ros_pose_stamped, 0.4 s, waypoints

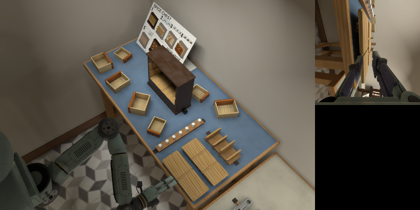R 704 -251 54, 99 0 -17, 17 0 99, 26. Base. Camera 385 -595 1339, 34 47 -82, 81 -58 0
pose: {position: {x: 0.7038, y: -0.2507, z: 0.0540}, orientation: {x: 0.542, y: 0.540, z: 0.455, w: 0.455}}
gripper: {position: 0.0257}
base: {forward: 0.0000, left: 0.0000, turn_left: 0.000}

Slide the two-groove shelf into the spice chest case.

pose: {position: {x: 0.7192, y: -0.2513, z: 0.0341}, orientation: {x: 0.543, y: 0.540, z: 0.455, w: 0.455}}
base: {forward: 0.0002, left: 0.0001, turn_left: 0.000}
